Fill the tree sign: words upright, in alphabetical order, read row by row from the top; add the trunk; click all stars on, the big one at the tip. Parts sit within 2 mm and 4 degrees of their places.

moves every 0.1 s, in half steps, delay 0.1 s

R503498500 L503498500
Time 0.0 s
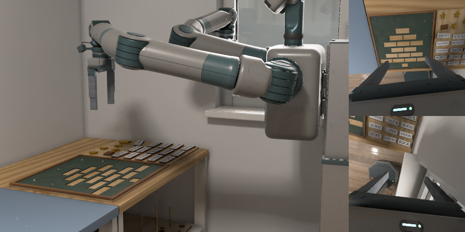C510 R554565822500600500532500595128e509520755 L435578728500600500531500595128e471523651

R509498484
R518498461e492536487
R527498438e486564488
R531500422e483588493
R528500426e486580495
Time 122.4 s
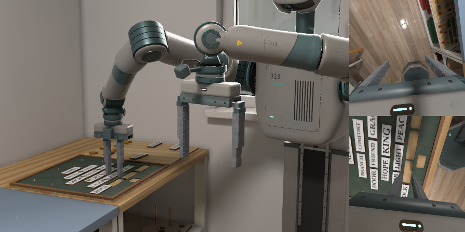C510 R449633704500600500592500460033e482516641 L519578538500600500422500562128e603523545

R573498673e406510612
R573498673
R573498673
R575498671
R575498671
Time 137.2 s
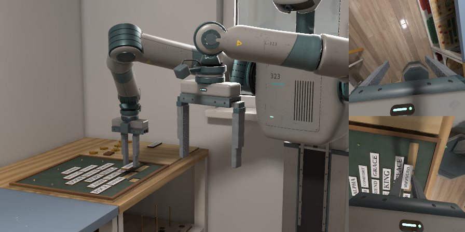C510 R459635729500600501591500459029e465518661 L519578538500600500422500562128e603523546

R501512464
hold
hold
hold
hold
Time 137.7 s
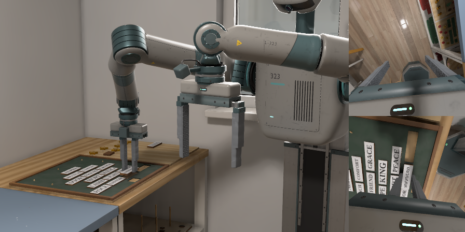C510 R459637725501600500591500459029e467519658 L519578538500600500422500562128e603523546

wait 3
R502502501
R503508502
R503512502502498501500
R503514502
R503512500
R503510500
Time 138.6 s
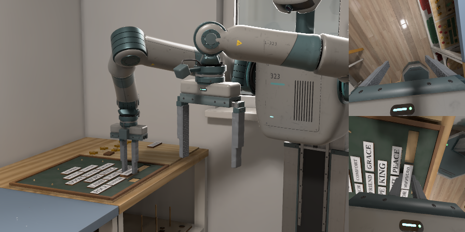C510 R459639725500600501592500460029e466520658 L519578538500600500422500562128e603523546

R503506500
hold
hold
hold
hold
R504500501500500500510
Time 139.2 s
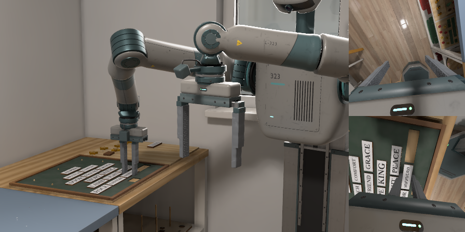C510 R459640725500600501592500460029e466522658 L519578538500600500422500562128e603523546

R504500501500500500504
R502494501
R502480501e507480497
R504470512
R506464529
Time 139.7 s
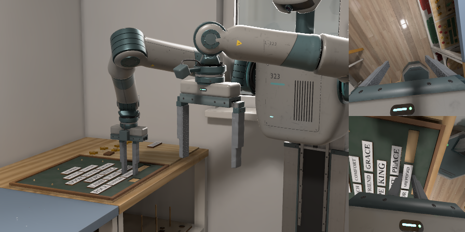C510 R459639725500600501592500460033e466521658 L519578538500600500422500562128e603523546

R513466561
R518472596
R522478628
R526486653
R529490670
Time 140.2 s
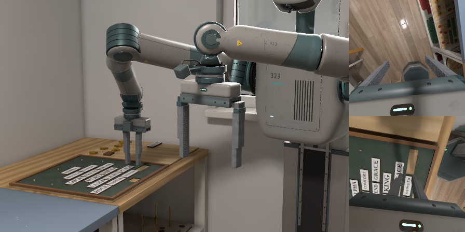C510 R461633740500600501592500460033e461518668 L519578538500600500422500562128e603523545

R532494680
R533496681
R533496681
R532496682
R532498682
